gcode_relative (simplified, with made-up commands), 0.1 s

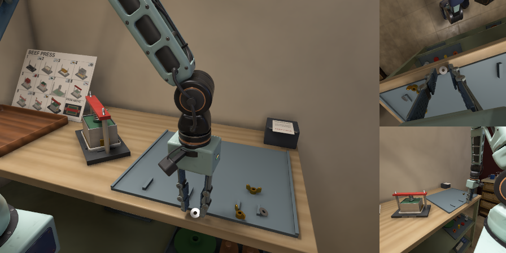R 279 -317 42, 11 -3 -99, 21 98 0, 34. Base. Camera -173 -371 440, 90 15 -40, 18 -98 5

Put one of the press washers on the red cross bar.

G91 G1 X-0.3 Y0.2 Z-5.8 A0.2 B-0.3 C-0.5 S33.6
